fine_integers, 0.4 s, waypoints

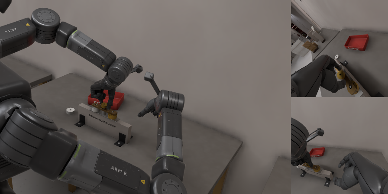R 522 -82 190, -14 66 -74, 98 21 0, 20, tips 15 23 124, 15 71 126, 6 44 74, -10 40 66, -21 39 60. L 507 121 131, 0 0 -100, -7 -100 0, 19, tips 15 -23 124, 15 -70 126, 7 -43 74, -10 -40 66, -21 -39 59. Base. Camera -230 -751 787, 66 59 -47, 70 -70 10
52178,-8226,19020,-15753,-19443,-6054,1961,1469,2254,12438,1520,7051,12577,598,4380,7448,-961,4015,6622,-2123,3928,5976,50669,12113,13084,-31375,1041,-66,1880,1472,-2286,12433,1509,-7037,12553,668,-4296,7381,-1021,-3994,6575,-2134,-3920,5944,0,0,0

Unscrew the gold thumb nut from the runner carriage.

52202,-8202,19002,-15774,-19422,-6077,1982,1477,2222,12443,1561,7099,12543,582,4365,7467,-970,4037,6636,-2086,3872,5913,50642,12153,13079,-27295,15519,-54,1815,1455,-2299,12406,1499,-7005,12551,632,-4324,7303,-1022,-3998,6615,-2071,-3933,5990,-21,-12,1
